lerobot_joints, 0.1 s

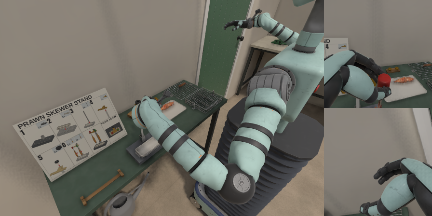R joints 7 78 17 110 127 -50 66, 447 -326 470, 20 93 -31, 98 -21 0, 49, tips 13 8 105, 20 71 105, 5 70 105. L joints -23 63 38 110 136 -75 36, 331 420 319, 7 -78 -62, -100 -7 -3, 16, tips 13 -24 104, 20 -53 105, 5 -52 105. Torso joints 374. Base. Camera -70 770 727, 57 -53 -63, -69 -72 -2
{"right_j1.pos": 6.5, "right_j2.pos": 78.3, "right_j3.pos": 17.1, "right_j4.pos": 110.3, "right_j5.pos": 127.1, "right_j6.pos": -50.1, "right_j7.pos": 66.1, "right_grip.pos": 61, "right_thumb_x.pos": 12.6, "right_thumb_y.pos": 8.5, "right_thumb_z.pos": 104.6, "right_index_x.pos": 20.2, "right_index_y.pos": 70.6, "right_index_z.pos": 105.1, "right_middle_x.pos": 5.4, "right_middle_y.pos": 70.4, "right_middle_z.pos": 105.5, "left_j1.pos": -23.3, "left_j2.pos": 63.1, "left_j3.pos": 37.7, "left_j4.pos": 110.2, "left_j5.pos": 136.1, "left_j6.pos": -75.4, "left_j7.pos": 35.9, "left_grip.pos": 20, "left_thumb_x.pos": 12.8, "left_thumb_y.pos": -23.8, "left_thumb_z.pos": 104.2, "left_index_x.pos": 19.6, "left_index_y.pos": -52.6, "left_index_z.pos": 105.3, "left_middle_x.pos": 5.4, "left_middle_y.pos": -52.4, "left_middle_z.pos": 104.6, "t1.pos": 374.2, "forward.pos": 0.0, "left.pos": 0.0, "turn_left.pos": 0.0}

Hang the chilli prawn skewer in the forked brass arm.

{"right_j1.pos": 6.5, "right_j2.pos": 78.3, "right_j3.pos": 17.0, "right_j4.pos": 110.3, "right_j5.pos": 127.0, "right_j6.pos": -50.0, "right_j7.pos": 66.0, "right_grip.pos": 62, "right_thumb_x.pos": 12.6, "right_thumb_y.pos": 8.3, "right_thumb_z.pos": 104.5, "right_index_x.pos": 20.2, "right_index_y.pos": 70.8, "right_index_z.pos": 105.1, "right_middle_x.pos": 5.4, "right_middle_y.pos": 70.5, "right_middle_z.pos": 105.5, "left_j1.pos": -23.6, "left_j2.pos": 64.0, "left_j3.pos": 39.3, "left_j4.pos": 103.2, "left_j5.pos": 137.6, "left_j6.pos": -78.4, "left_j7.pos": 33.1, "left_grip.pos": 2, "left_thumb_x.pos": 14.0, "left_thumb_y.pos": -36.4, "left_thumb_z.pos": 100.4, "left_index_x.pos": 18.6, "left_index_y.pos": -44.7, "left_index_z.pos": 102.7, "left_middle_x.pos": 5.2, "left_middle_y.pos": -47.6, "left_middle_z.pos": 102.8, "t1.pos": 375.1, "forward.pos": 0.0, "left.pos": 0.0, "turn_left.pos": 0.0}
